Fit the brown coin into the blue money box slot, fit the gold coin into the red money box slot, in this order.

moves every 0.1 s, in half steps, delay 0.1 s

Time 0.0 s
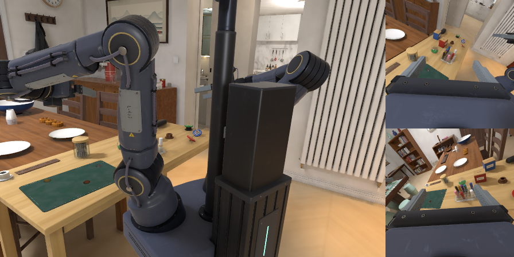C516 R507539518407525526534534588110e582507430 L409534442521530593597482483110e471494376

hold
B500500502
B499498506
B497497513
B495495519
B494493525
B493491532
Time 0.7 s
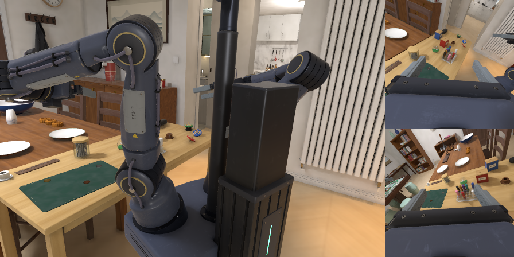C516 R504539518406525522530534589110e584507433 L410534437517530594598482488110e476494374

B491490538
B490489543
B489487550
B488486554
B487484560
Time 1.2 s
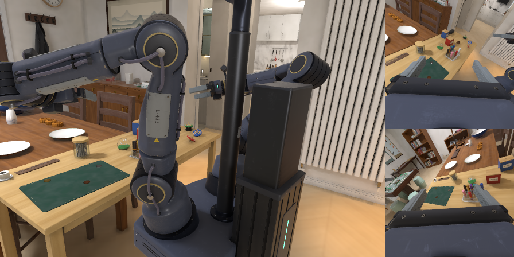C516 R497539515403525507515534593110e589507445 L417534420502530595598482503110e493494368

B486483564
B485481568
B484480572
B484479576
B483479578
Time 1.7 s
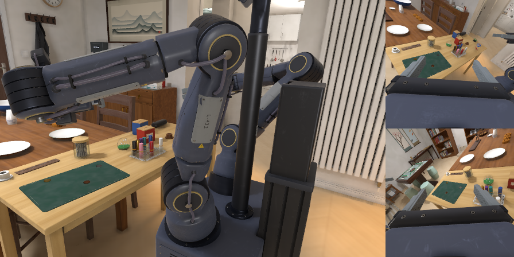C516 R486539508405525482492534594110e593507464 L432534396478530593594482528110e520494364

B483479580
B482477584
B482477584
B481477586
B482477586
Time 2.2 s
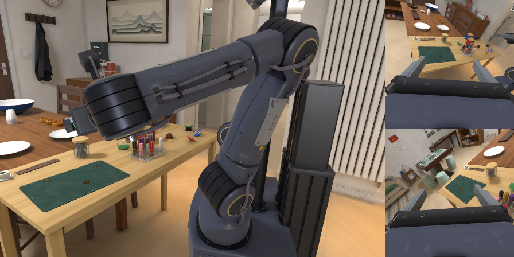C516 R476539496415525454464534587110e591507487 L458534374451530582582482555110e552494369

B482476587
B482476585
B482477584
B482478583
B482478583
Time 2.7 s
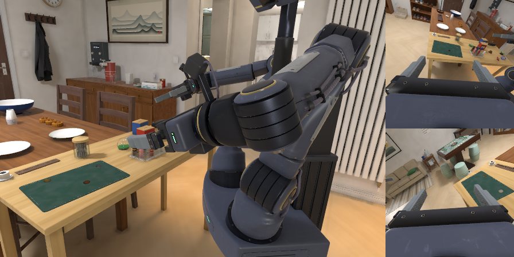C516 R470539482433525430438534571110e582507509 L491534359428530562560482578110e581494385

B483478579
B483479576
B484480575
B485481571
B486482565
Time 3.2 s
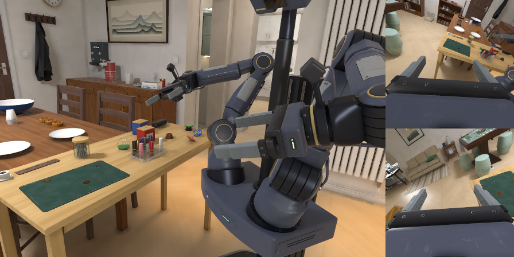C516 R468539467456525414421534550110e568507525 L524533356413530539535482592110e602494406

L498500500 B486483561
B488485556
B489487552
B490489545
B491489540
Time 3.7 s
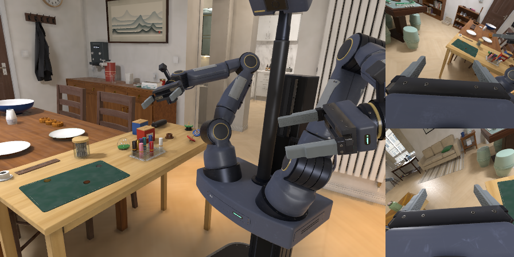C516 R470539456475525406412534532110e556507533 L548534360407530520515482597110e613494424

B492490534
B493493528
B495495522
B497496516
B498497509
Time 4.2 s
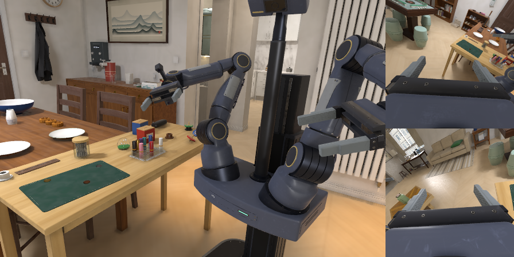C516 R472539451486525404409534522110e549507537 L560534364405530510504482598110e617494434

hold
hold
hold
hold
hold
R480520504504506500460
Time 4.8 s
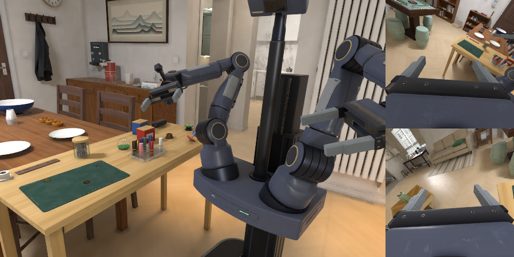C516 R471539451487525404409534521110e549507537 L560534364405530509503482598110e617494434

R457542508508514503460
R439560510510520505460
R428570513512524505500
R420580514514528503500
R418580516514530505500
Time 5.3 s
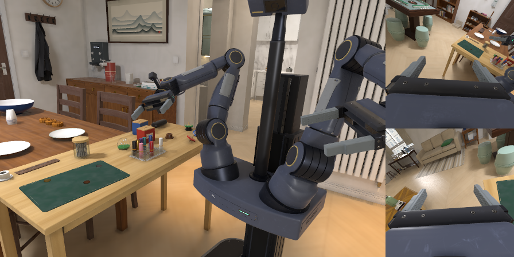C516 R457553453471531410412529538110e538501534 L560534364405530509503482598110e617494434

R416582516514530505500
R416584518514530505460
R416586518516530506460
R416584518516530506466
R416584520516530506500
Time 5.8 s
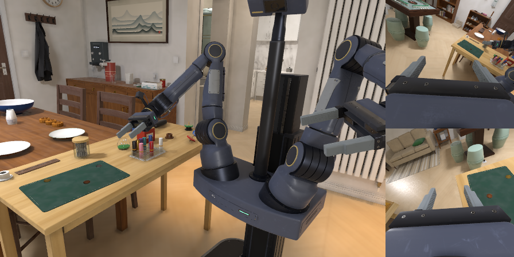C516 R435576458447540425425519563050e512496524 L560534364405530509503482598110e617494434

R418582520514530505500
R415582522516530506500
R415582522515530508500
R420580518513528507500
R426578515512526505500
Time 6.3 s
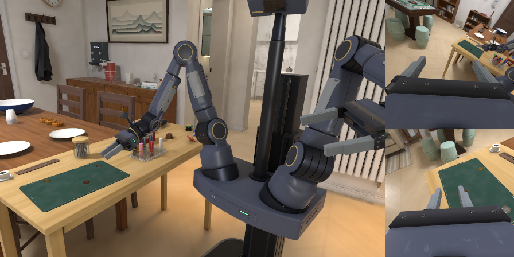C516 R413598463429546447443506582038e482501503 L560534364405531509503482598110e617494434

R439570506508520505500
R452560501506514505500
R466544497
R480530494
R492516497
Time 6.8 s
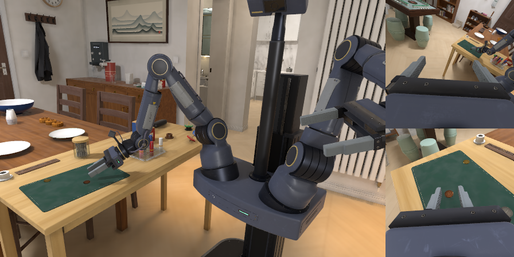C516 R400615464422547459454500589038e465512489 L560534364405531509503482598110e617494434

hold
hold
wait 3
R502496500
hold
hold
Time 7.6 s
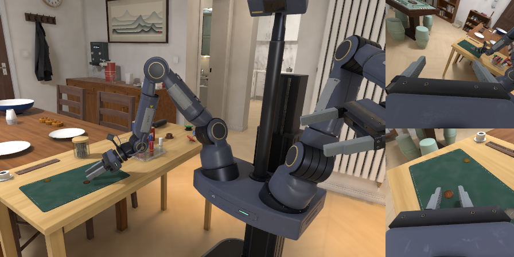C516 R399616463422547459454500589038e465513489 L560534364405531509503482598110e617494434

hold
R497506494
R493512487
R495514489
R498512496
R500512500
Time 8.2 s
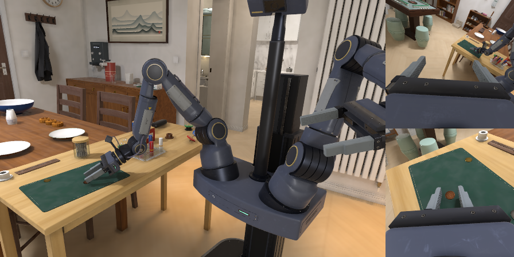C516 R398618461422547459454500589038e463515486 L560534364405531509503482598110e617494434

R502508502
R502504502
hold
hold
R502500500500500498494
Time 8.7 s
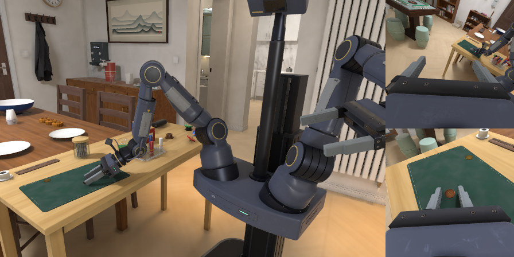C516 R398620461422547459454500589038e462516486 L560534364405531509503482598110e617494434

hold
R500500500500500500500
R500500502
R500500502500500500494
hold
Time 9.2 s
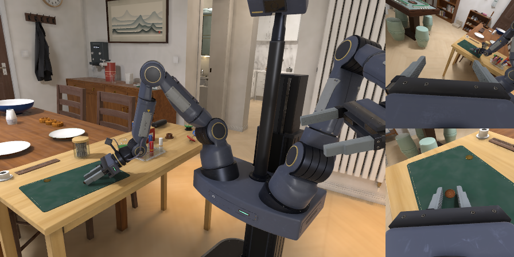C516 R398620461422547459454500589027e462516486 L560534364405531509503482598110e617494434

R502500500500500500494
hold
hold
hold
R502480504500500500494
R501460508502498498500
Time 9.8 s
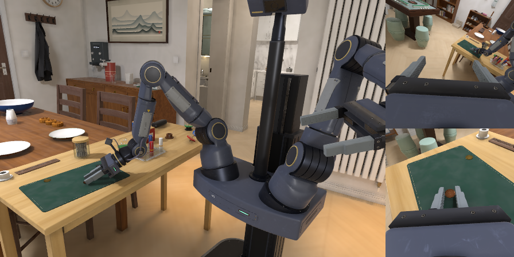C516 R398620461422547459454500589024e463515487 L560534364405531509503482598110e617494434

R504444524510490501500
R506440541518482502500
R509442555522478500500
R508442561524474500500
R508442565526472501500
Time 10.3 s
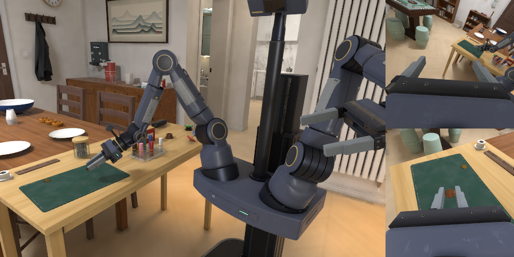C516 R400605471427553456442488581024e478503502 L560534364405531509503482598110e617494434

R509446569528474501500
R509456571528474503500
R508464577528472503500
R510480583528472501500
R513490588528472499500
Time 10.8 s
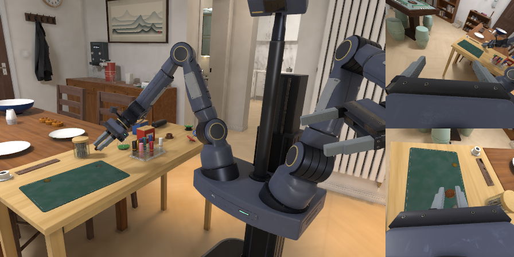C516 R402593490438563454425469559024e491498512 L560534364405531509503482598110e617494434

R513494590528472501500
R511494592528472501500
R511494590528474501500
R509494589528474501500
R509494589528474501500
